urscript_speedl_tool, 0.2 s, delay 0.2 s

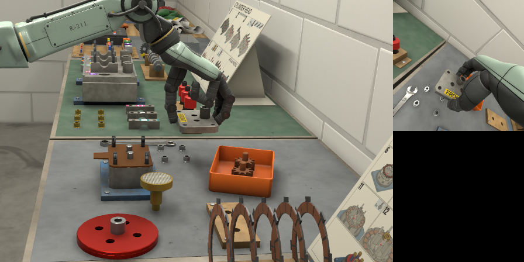R 16 348 1161, 1 100 1, 99 -1 15, 74, tips 19 11 149, 30 104 150, 8 104 150, -14 50 69. Camera 452, 2 31 95, 100 -5 0

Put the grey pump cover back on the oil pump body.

speedl(in_tool([-0.139, -0.187, -0.036, 0.00, 0.00, 0.00]), a=5)
rq_move(124)
set_thumb([0.000, 0.000, 0.000])
set_index([0.000, 0.000, 0.000])
set_middle([0.000, 0.000, 0.000])
set_ring([0.000, 0.000, 0.000])
